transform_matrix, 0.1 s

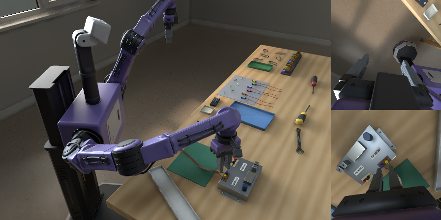R 591 -213 72, 3 -4 -100, -87 -49 -1, 20. L 333 483 309, 0 0 -100, 0 -100 0, 94. Base. Camera 461 -931 796, -9 82 -56, 99 10 -2
right matrix: 0.494 -0.869 0.035 0.591 -0.868 -0.495 -0.037 -0.213 0.049 -0.012 -0.999 0.072; gripper: 0.020
left matrix: 1.000 0.000 0.000 0.333 0.000 -1.000 0.001 0.483 0.000 -0.001 -1.000 0.309; gripper: 0.094
base: 0.000 0.000 0.000

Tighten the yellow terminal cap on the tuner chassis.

right matrix: 0.445 -0.895 0.004 0.595 -0.895 -0.445 -0.006 -0.214 0.007 0.000 -1.000 0.072
left matrix: 1.000 0.000 0.000 0.333 0.000 -1.000 0.000 0.483 0.000 0.000 -1.000 0.309
